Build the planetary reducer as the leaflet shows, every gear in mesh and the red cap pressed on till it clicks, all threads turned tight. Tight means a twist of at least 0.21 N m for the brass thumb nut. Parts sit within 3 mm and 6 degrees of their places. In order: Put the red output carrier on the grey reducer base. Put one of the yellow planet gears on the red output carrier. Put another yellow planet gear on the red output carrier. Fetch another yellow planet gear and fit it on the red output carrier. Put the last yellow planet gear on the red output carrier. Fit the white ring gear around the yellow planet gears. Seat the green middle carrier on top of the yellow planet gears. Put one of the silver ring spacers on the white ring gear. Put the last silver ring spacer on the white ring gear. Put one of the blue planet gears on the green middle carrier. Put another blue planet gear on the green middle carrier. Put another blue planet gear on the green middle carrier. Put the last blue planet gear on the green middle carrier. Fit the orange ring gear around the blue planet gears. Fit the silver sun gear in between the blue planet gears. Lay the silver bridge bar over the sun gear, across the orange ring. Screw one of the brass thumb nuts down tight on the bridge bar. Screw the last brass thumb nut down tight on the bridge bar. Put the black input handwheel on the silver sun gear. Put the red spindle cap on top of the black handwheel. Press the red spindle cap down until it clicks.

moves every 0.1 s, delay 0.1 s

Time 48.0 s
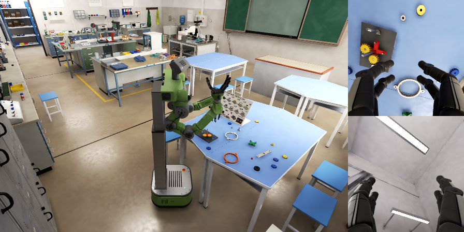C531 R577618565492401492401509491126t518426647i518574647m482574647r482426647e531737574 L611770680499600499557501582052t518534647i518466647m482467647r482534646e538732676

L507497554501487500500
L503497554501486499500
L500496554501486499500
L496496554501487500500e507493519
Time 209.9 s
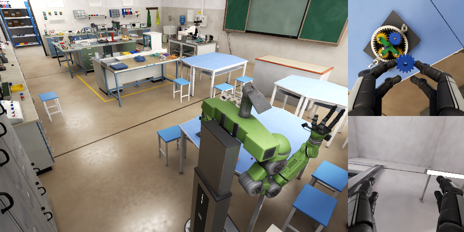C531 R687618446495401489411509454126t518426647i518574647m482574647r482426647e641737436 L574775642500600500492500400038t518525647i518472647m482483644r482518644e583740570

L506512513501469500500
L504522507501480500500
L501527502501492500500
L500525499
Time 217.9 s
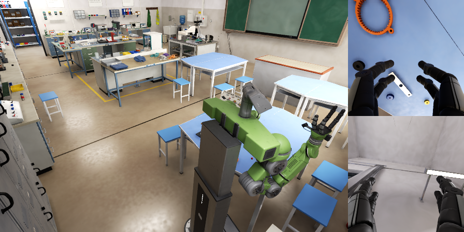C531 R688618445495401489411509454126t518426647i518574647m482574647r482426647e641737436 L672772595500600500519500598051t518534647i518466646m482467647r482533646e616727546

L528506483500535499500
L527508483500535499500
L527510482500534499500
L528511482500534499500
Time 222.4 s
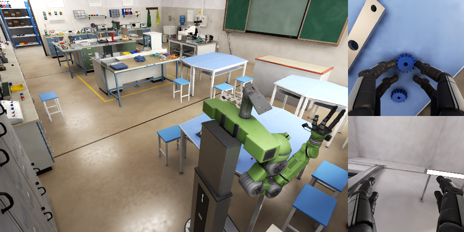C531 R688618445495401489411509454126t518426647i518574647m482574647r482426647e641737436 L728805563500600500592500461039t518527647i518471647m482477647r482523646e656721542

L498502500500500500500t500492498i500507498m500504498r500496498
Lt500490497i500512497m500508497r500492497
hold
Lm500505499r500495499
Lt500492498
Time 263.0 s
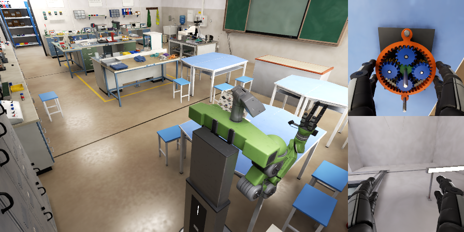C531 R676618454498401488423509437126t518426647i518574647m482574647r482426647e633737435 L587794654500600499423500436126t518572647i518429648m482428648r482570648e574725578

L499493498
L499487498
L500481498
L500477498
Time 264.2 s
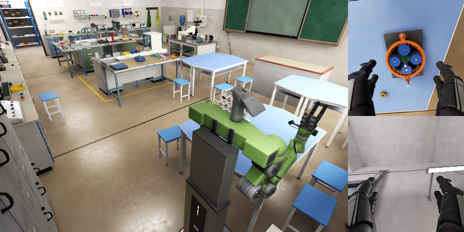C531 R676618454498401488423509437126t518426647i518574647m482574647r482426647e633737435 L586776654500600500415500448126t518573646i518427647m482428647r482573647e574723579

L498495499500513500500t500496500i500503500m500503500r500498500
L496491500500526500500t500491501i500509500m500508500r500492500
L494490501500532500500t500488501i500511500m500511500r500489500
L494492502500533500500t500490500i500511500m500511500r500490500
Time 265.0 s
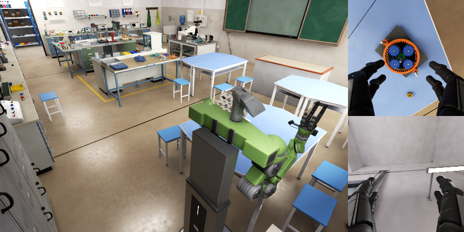C531 R676618454498401488423509437126t518426647i518574647m482574647r482426647e633737435 L583771656500600499401500517093t518557646i518447646m482448646r482554647e573719580

L493492502501532500500t500492500i500513500m500513500r500488500
L492492502501533499500t500492500i500512500m500512500r500489500
L491492503500533499500t500491500i500512500m500512500r500488500
L491492503500531500500t500491500i500512500m500512500r500488500
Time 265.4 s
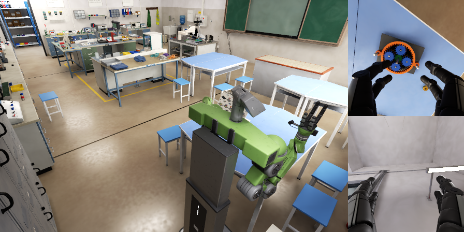C531 R676618454498401488423509437126t518426647i518574647m482574647r482426647e633737435 L580769658500600500420500561069t518547647i518462646m482462646r482541647e572717581

L492493503500525500500t500491500i500512500m500512500r500488500
L493495502500518500500t500490500i500510500m500510500r500488500
L496496500500509500500t500488500i500505500m500505500r500495500
L498497499t500488500i500503500m500503500r500494500
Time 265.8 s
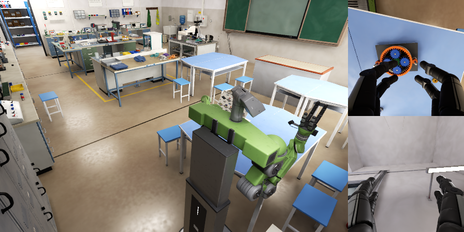C531 R676618454498401488423509437126t518426647i518574647m482574647r482426647e633737435 L577767659500600499444501583044t518535647i518475647m482475646r482527647e570713583

Lt500495500r500498500
Lt500495498i500511497m500511497r500488497
Lt500497500i500501500m500501500r500499500 B500500499
Lt500495499i500505499m500505499r500494498 B505504491
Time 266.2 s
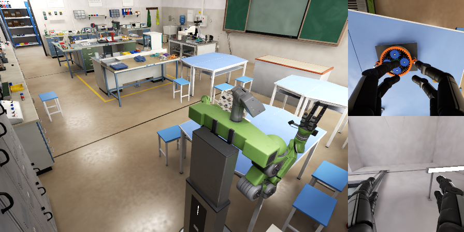C531 R676618454498401488423509437126t518426647i518574647m482574647r482426647e633737435 L577767659500600499445501583028t518526646i518481645m482481645r482519646e570713583

Lt500488497i500513495m500513495r500486495 B514510477
Lt500501501i500498501m500497501r500502501 B524517460
Lt500502501i500493502m500493502r500507502 B533522447
Lt500505502 B540526436
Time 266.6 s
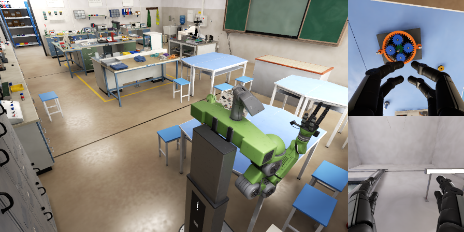C531 R677618452497401488418510443126t518426647i518574647m482574647r482426647e634737437 L595766666501600500452500588019t518520645i518485645m482485644r482515645e580712589

Lm500495501r500505501 B543527431
B544527429
B541526433
B536523441
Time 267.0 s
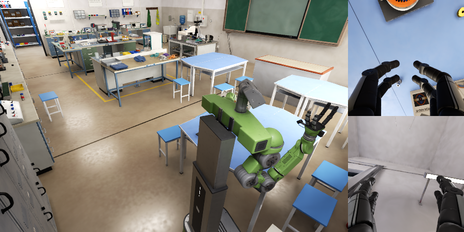C531 R686618454495401490409509460126t518426647i518574647m482574647r482426647e638737445 L647767678500600499470501595029t518523646i518478646m482478646r482522646e614712605

B528519453
B519513469
B508506486
hold
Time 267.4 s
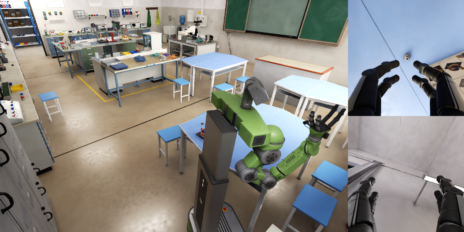C531 R690618452494401490404509472126t518426647i518574647m482574647r482426647e641737450 L679767679499600499482501598029t518523646i518478646m482478646r482522646e640713611

hold
hold
hold
hold
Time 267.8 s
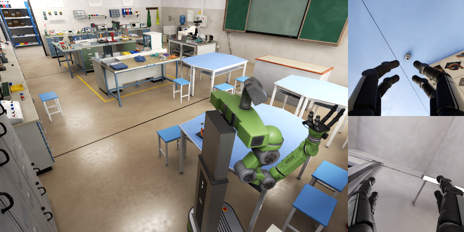C531 R687618450493401490404510472126t518426647i518574647m482574647r482426647e641737450 L677766678500600500482500598029t518523646i518478646m482478646r482522646e641713611

hold
hold
hold
hold
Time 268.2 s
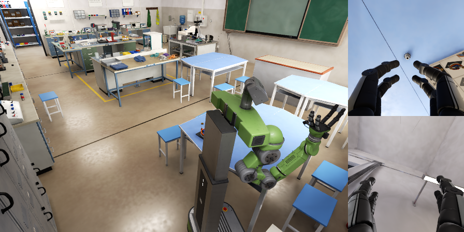C531 R689618451493401490404509472126t518426647i518574647m482574647r482426647e641737450 L678767679500600499482501598029t518523646i518478646m482478646r482522646e642713612

hold
R500502499 L500501499
R500508499e501508500 L500507499e501507500
R499516499e501516500 L499515499e500516500
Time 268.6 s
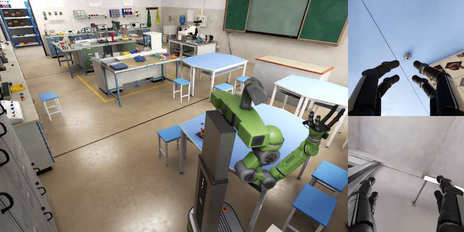C531 R688619451493401490404509472126t518426647i518574647m482574647r482426647e641737450 L678767679500600499482501598029t518523646i518478646m482478646r482522646e641713612

R499523498e500522500 L499523498e500522500
R499525498e498523500 L499524499e500522500
R499524498e499522500 L499523499e500522500
R499522498e501522500 L499521499e500522500
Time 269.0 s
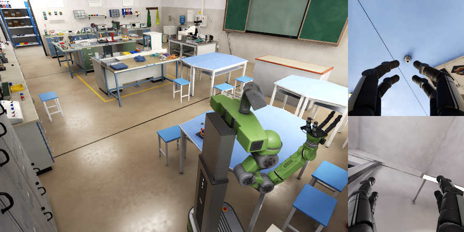C531 R689628451494401490404509472126t518426647i518574647m482574647r482426647e640745450 L678777679500600499482501598029t518523646i518478646m482478646r482522646e641721611

R499519498e503521501 L500518499e501521500
R499514499e505518501 L500512498e501517501
hold
hold
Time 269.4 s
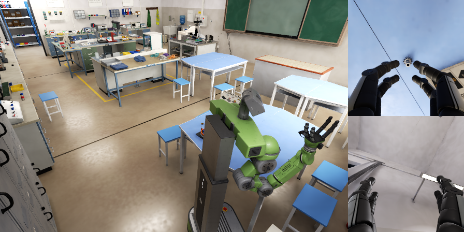C531 R689636451493401490404509472126t518426647i518574647m482574647r482426647e641754450 L678784679500600499482501598029t518523646i518478646m482478646r482522646e642730611

hold
hold
hold
L500500499500508500500
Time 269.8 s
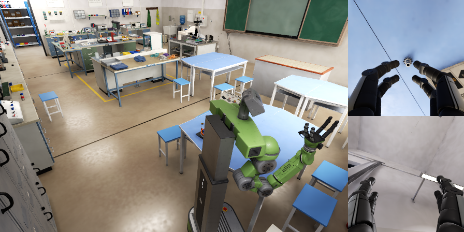C531 R688635451493401490404509472126t518426647i518574647m482574647r482426647e641755450 L678784679500600499482501598029t518523646i518478646m482478646r482522646e642730611

R499500498 L502501498500516500500
L503502497500524500500
L503502497500530500500
L503502498501533499500
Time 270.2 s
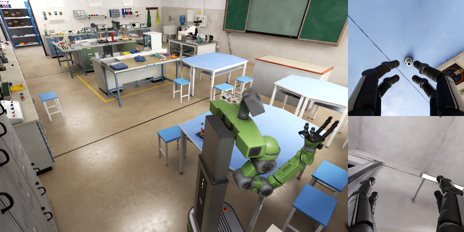C531 R688635451493401490404509472126t518426647i518574647m482574647r482426647e641755450 L679785679499600499508501600029t518523646i518478646m482478646r482522646e642729611

L503501498501534499500
L503501497500534500500
L503501498500534500500
L504502498500534499500
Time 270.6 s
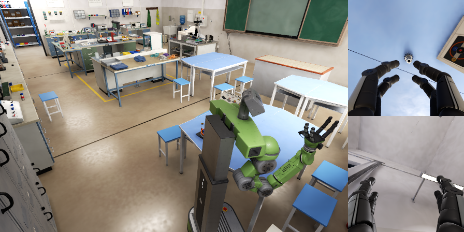C531 R688635451493401490404509472126t518426647i518574647m482574647r482426647e641755450 L680786678499600500555501584029t518523646i518478646m482478646r482522646e643728611

L504502497501532499500
L503501497501526500500
L502501497500518500500
L501499498500509500500
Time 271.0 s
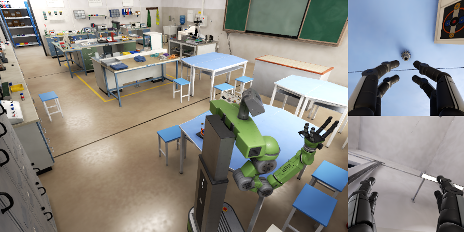C531 R688635451493401490404509472126t518426647i518574647m482574647r482426647e641755450 L682787678500600500584500554029t518523646i518478646m482478646r482522646e644728610

L500499499500503500500
hold
hold
L499506499500493500500
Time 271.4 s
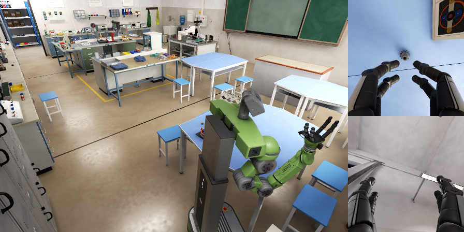C531 R688635451493401490404509472126t518426647i518574647m482574647r482426647e641755450 L683787678500600500587500549029t518523646i518478646m482478646r482522646e644727611

L499512499500486499500
L499516499501483499500
L500516499501484500500
L500515498500490500500
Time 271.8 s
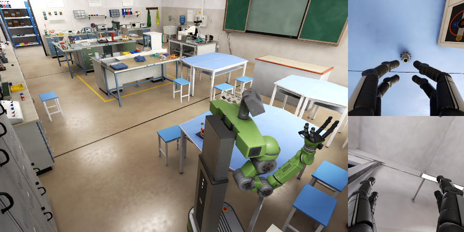C531 R688635451493401490404509472126t518426647i518574647m482574647r482426647e641755450 L683793678500600500576500565029t518523646i518478646m482478646r482522646e644729611

L500513499
L499513499
L499513499
L499510498
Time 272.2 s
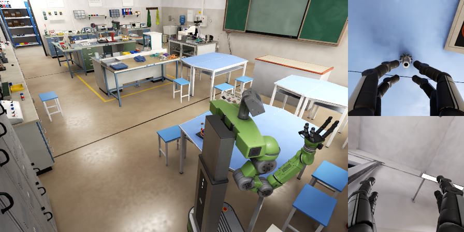C531 R688635451493401490404509472126t518426647i518574647m482574647r482426647e641755450 L683799678500600500572500569029t518523646i518478646m482478646r482522646e644730611

L499505499
hold
hold
hold
hold
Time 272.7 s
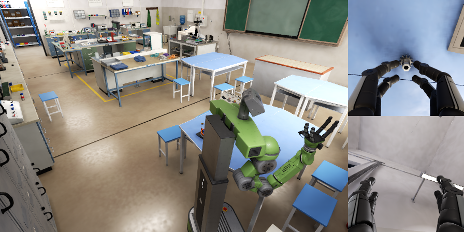C531 R688635451493401490404509472126t518426647i518574647m482574647r482426647e641755450 L683802678500600500572500569029t518523646i518478646m482478646r482522646e644731611

Lt500495500i500505500m500505500r500495500
Lt500489500i500511500m500511500r500489500
Lt500499500i500502500m500502500r500497500
Lt500494498i500509497m500509497r500491497
Lt500499500i500500499m500503500r500497500
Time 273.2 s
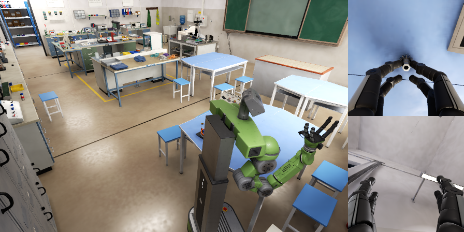C531 R688635451493401490404509472126t518426647i518574647m482574647r482426647e641755450 L683802678500600500572500569018t518517647i518484647m482484646r482516646e644731611

Lt500501501i500499501r500496501
Li500498501m500502501
Lt500495498i500507498m500505498r500495498
Lt500488495i500516494m500513494r500487493
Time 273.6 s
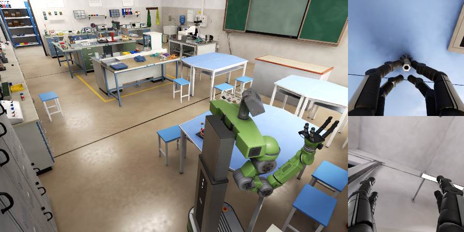C531 R688635451493401490404509472126t518426647i518574647m482574647r482426647e641755450 L683802678500600500572500569018t518517647i518484647m482488646r482511647e644731611

Lt500484494i500521491m500517492r500483491
Lt500486495i500519492
hold
hold
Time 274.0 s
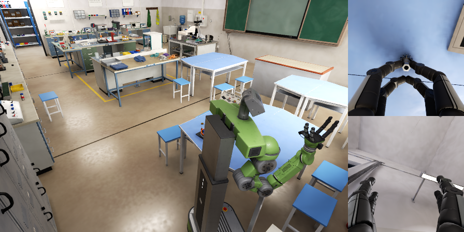C531 R688635451493401490404509472126t518426647i518574647m482574647r482426647e641755450 L683802678500600500572500569011t518514646i518486646m482494643r482506643e644731611

hold
L499493498
L498487498500499500500
L494480498500495500500
L486476497500491500500
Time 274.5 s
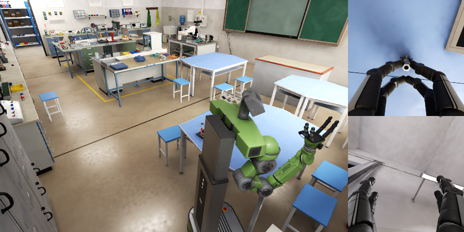C531 R688635451493401490404509472126t518426647i518574647m482574647r482426647e641755450 L683799677500600500571500570011t518514646i518486646m482494643r482506643e644731611

L472475495500485500500
L459479493500480500500
L452483491500475500500
L450485491499472501500
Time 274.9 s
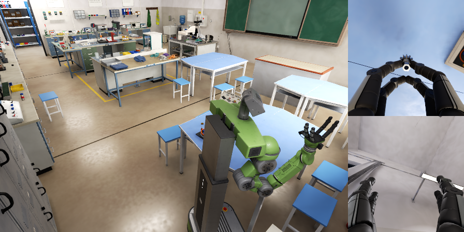C531 R688635451493401490404509472126t518426647i518574647m482574647r482426647e641755450 L670790676501600501553498585011t518514646i518486646m482494643r482506643e637737607

L449486491498470501500
L449486492499469501500
L450486492499468501500
L451487493499467500500
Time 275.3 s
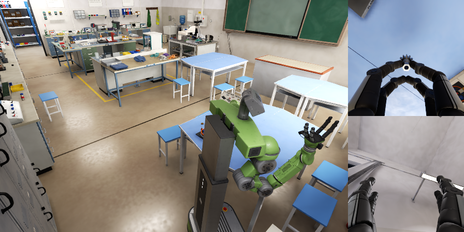C531 R688635451493401490404509472126t518426647i518574647m482574647r482426647e641755450 L649784672501600501512498599011t518514646i518486646m482494643r482506643e626742602

L451487493499466500500
L452487492498466501500
L452487492498467501500
L451487493499467501500
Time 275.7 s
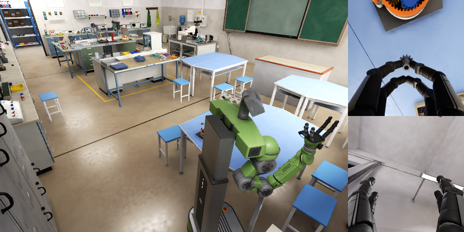C531 R688635451493401490404509472126t518426647i518574647m482574647r482426647e641755450 L629779670501600501464500593011t518514646i518486646m482494643r482506643e617743598

L450487493499467501500
L449486492499467500500
L449486491499469500500
L449488490499471501500
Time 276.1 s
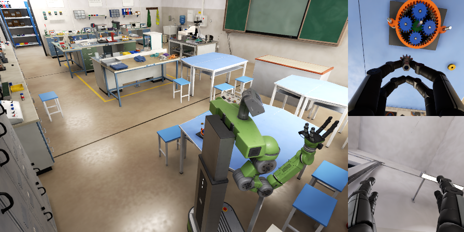C531 R688635451493401490404509472126t518426647i518574647m482574647r482426647e641755450 L608773667501600501425500566011t518514646i518486646m482494643r482506643e608740595

L452493484499472501500
L458500479500474501500
L472508481500481500500
L486513486499488500500
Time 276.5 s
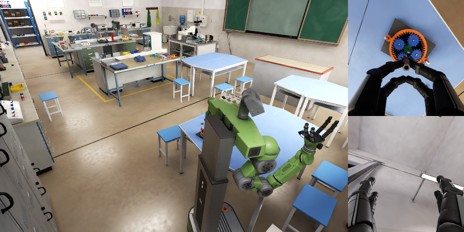C531 R688635451493401490404509472126t518426647i518574647m482574647r482426647e641755450 L590772660500600501406500533011t518514646i518487646m482494643r482506643e600737590

L495510493499494501500
hold
L500500500
hold
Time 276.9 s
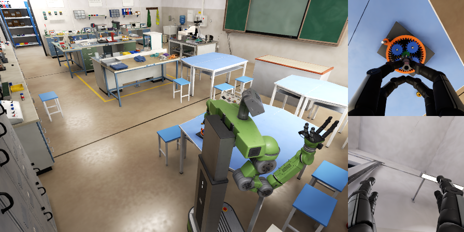C531 R688635451493401490404509472126t518426647i518574647m482574647r482426647e641755450 L588775658500600500403500526011t518514646i518486646m482494643r482506643e599741587

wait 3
L500499499
hold
L500499499
L500499499
hold
L500499499
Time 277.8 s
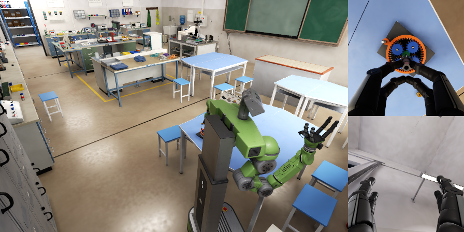C531 R688635451493401490404509472126t518426647i518574647m482574647r482426647e641755450 L588776658500600500403500526011t518514646i518486646m482494643r482506643e599741587

L500500499500499500500
L500501500500498500500
L500502501500498500500
L500504500e500501500
L500505499500499500500e500501499
